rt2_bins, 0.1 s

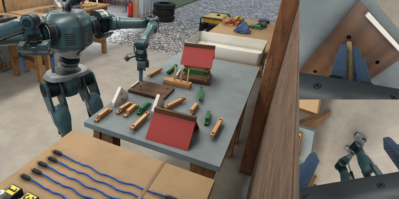R 366 -365 280, 1 0 -100, -66 -75 -1, 110. L 421 207 92, 0 0 -100, -74 68 0, 9. Base. Camera 1475 -838 736, -60 65 -47, 72 70 4

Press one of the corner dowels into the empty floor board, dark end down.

0 128 128 128 128 128 128 0 128 128 124 128 128 128 255 128 128 128
